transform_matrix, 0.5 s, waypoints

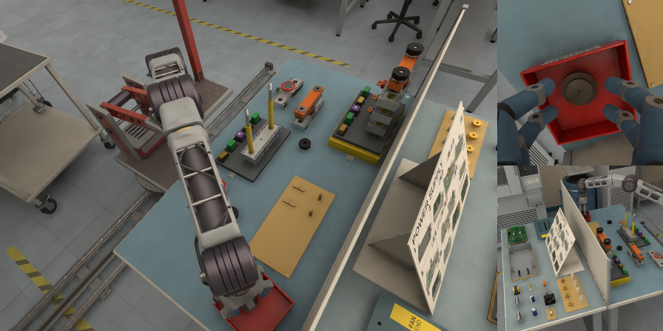R 936 -447 62, 1 0 -100, 43 90 0, 55, tips 18 -36 147, 18 36 147, -18 36 146, -18 -36 147. Camera 1057 -511 766, -37 44 -82, 83 56 -8
matrix: -0.902 0.432 0.008 0.936 0.432 0.902 0.000 -0.447 -0.007 0.004 -1.000 0.062; gripper: 0.055; thumb: 0.018 -0.036 0.147; index: 0.018 0.036 0.147; middle: -0.018 0.036 0.146; ring: -0.018 -0.036 0.147

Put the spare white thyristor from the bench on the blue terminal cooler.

matrix: -0.557 0.830 0.002 0.785 0.830 0.557 0.000 -0.322 -0.001 0.002 -1.000 0.080; gripper: 0.060; thumb: 0.018 -0.038 0.147; index: 0.018 0.038 0.147; middle: -0.018 0.039 0.146; ring: -0.018 -0.038 0.147
